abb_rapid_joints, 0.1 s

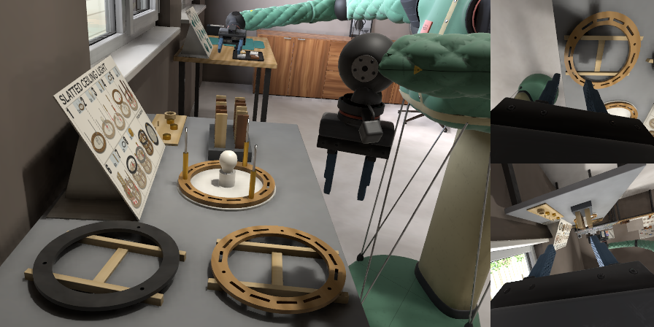R joints 51 81 -62 93 -30 67 90, 701 -523 974, 15 89 -42, -99 17 1, 66. L joints 83 92 -90 119 87 -83 -84, 552 594 942, 0 -1 -100, 94 -35 0, 44. Torso joints 665. Camera 791 1214 1259, -10 -91 -41, -99 8 8
T_ROB_R: MoveAbsJ [51.5,80.6,-61.9,93.1,-29.7,66.7,90.1], vmax, fine, tool0;
T_ROB_R: g_MoveTo 66.3;
T_ROB_L: MoveAbsJ [82.9,92.2,-90.3,118.6,87.0,-83.1,-83.8], vmax, fine, tool0;
T_ROB_L: g_MoveTo 44.3;
Set_torso [665.3];

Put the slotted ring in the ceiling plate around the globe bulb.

T_ROB_R: MoveAbsJ [51.5,80.5,-61.9,93.0,-29.8,66.8,90.1], vmax, fine, tool0;
T_ROB_L: MoveAbsJ [80.2,93.0,-91.7,116.8,85.2,-79.7,-84.2], vmax, fine, tool0;
